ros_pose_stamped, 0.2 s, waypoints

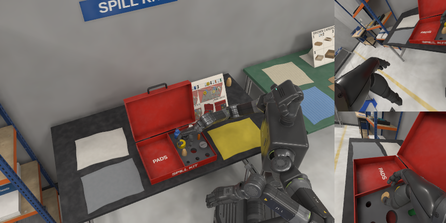R 504 -45 118, 10 42 -90, 99 -16 3, 40, tips 15 19 124, 24 75 125, 6 74 125, -10 40 66, -22 40 59. L 268 397 337, 0 0 -100, -100 0 0, 96, tips 15 12 123, 21 -106 124, 4 -106 125, -13 -107 122, -28 -104 102. Base. Camera 341 983 1484, 17 -68 -71, -98 -19 -5
right_pose: {position: {x: 0.5038, y: -0.0451, z: 0.1178}, orientation: {x: -0.739, y: -0.636, z: -0.179, w: 0.131}}
right_gripper: {position: 0.0400}
right_thumb: {thumb_x: 0.0152, thumb_y: 0.0194, thumb_z: 0.1244}
right_index: {index_x: 0.0239, index_y: 0.0745, index_z: 0.1254}
right_middle: {middle_x: 0.0061, middle_y: 0.0743, middle_z: 0.1250}
right_ring: {ring_x: -0.0097, ring_y: 0.0403, ring_z: 0.0657}
right_little: {little_x: -0.0217, little_y: 0.0396, little_z: 0.0593}
left_pose: {position: {x: 0.2685, y: 0.3969, z: 0.3367}, orientation: {x: 0.707, y: -0.707, z: 0.001, w: 0.001}}
left_gripper: {position: 0.0960}
left_thumb: {thumb_x: 0.0150, thumb_y: 0.0120, thumb_z: 0.1231}
left_index: {index_x: 0.0211, index_y: -0.1057, index_z: 0.1242}
left_middle: {middle_x: 0.0040, middle_y: -0.1062, middle_z: 0.1253}
left_ring: {ring_x: -0.0126, ring_y: -0.1069, ring_z: 0.1215}
left_little: {little_x: -0.0281, little_y: -0.1044, little_z: 0.1022}
base: {forward: 0.0000, left: 0.0000, turn_left: 0.000}

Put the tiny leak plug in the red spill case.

right_pose: {position: {x: 0.4989, y: -0.0592, z: 0.1405}, orientation: {x: -0.739, y: -0.636, z: -0.179, w: 0.130}}
right_gripper: {position: 0.0361}
right_thumb: {thumb_x: 0.0152, thumb_y: 0.0234, thumb_z: 0.1244}
right_index: {index_x: 0.0239, index_y: 0.0727, index_z: 0.1254}
right_middle: {middle_x: 0.0061, middle_y: 0.0726, middle_z: 0.1250}
right_ring: {ring_x: -0.0097, ring_y: 0.0403, ring_z: 0.0658}
right_little: {little_x: -0.0215, little_y: 0.0396, little_z: 0.0593}
left_pose: {position: {x: 0.2683, y: 0.3967, z: 0.3368}, orientation: {x: 0.707, y: -0.707, z: 0.001, w: 0.000}}
